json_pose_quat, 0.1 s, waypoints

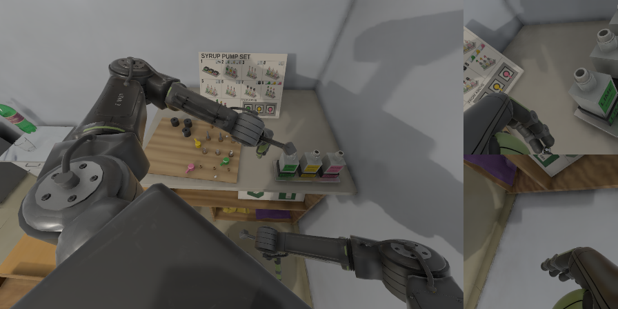R 242 -77 686, -36 -56 -75, 91 -4 -40, 96, tips 15 -12 123, 21 106 124, 4 106 125, -13 107 122, -28 104 102. L 428 183 950, -1 -1 -100, -99 -12 1, 4, tips 15 -37 124, 24 -56 126, 6 -57 126, -10 -41 62, -21 -40 56. Base. Head 37 53. Camera 81 47 1423, 47 36 -80, 61 -79 0
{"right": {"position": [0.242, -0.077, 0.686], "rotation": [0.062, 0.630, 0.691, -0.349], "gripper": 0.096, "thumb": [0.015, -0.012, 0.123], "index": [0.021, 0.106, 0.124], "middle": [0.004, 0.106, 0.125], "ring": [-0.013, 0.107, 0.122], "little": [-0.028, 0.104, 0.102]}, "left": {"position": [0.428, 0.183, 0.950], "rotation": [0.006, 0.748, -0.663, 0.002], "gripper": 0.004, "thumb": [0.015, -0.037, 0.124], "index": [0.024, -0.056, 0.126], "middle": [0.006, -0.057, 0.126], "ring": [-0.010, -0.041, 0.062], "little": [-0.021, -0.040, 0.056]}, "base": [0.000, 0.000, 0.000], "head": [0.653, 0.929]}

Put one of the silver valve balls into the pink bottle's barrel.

{"right": {"position": [0.241, -0.077, 0.686], "rotation": [0.060, 0.630, 0.691, -0.350]}, "left": {"position": [0.483, 0.117, 0.983], "rotation": [0.004, 0.751, -0.660, 0.004], "gripper": 0.000, "thumb": [0.015, -0.041, 0.123], "index": [0.024, -0.054, 0.125], "middle": [0.006, -0.054, 0.125], "ring": [-0.010, -0.040, 0.063]}, "base": [0.000, 0.000, 0.001], "head": [0.646, 0.928]}
